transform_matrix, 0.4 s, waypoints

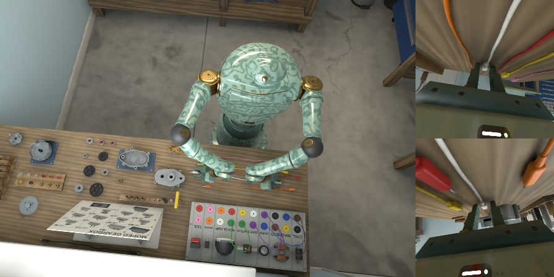R 467 -278 16, -4 -71 -70, 100 -6 0, 26. L 492 150 16, 4 71 -70, -100 7 1, 22. Base. Camera 800 -203 1477, -34 -2 -94, -7 100 1
right matrix: 0.042 0.998 -0.039 0.467 0.703 -0.057 -0.708 -0.278 -0.710 0.002 -0.705 0.016; gripper: 0.026
left matrix: -0.051 -0.998 0.044 0.492 -0.701 0.067 0.710 0.150 -0.711 0.005 -0.703 0.016; gripper: 0.022
base: 0.000 0.000 0.000

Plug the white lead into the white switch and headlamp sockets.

right matrix: 0.068 0.997 -0.037 0.469 0.719 -0.075 -0.691 -0.276 -0.691 0.020 -0.722 0.019; gripper: 0.000
left matrix: -0.032 -0.999 0.039 0.492 -0.725 0.050 0.687 0.149 -0.688 -0.007 -0.725 0.018; gripper: 0.000
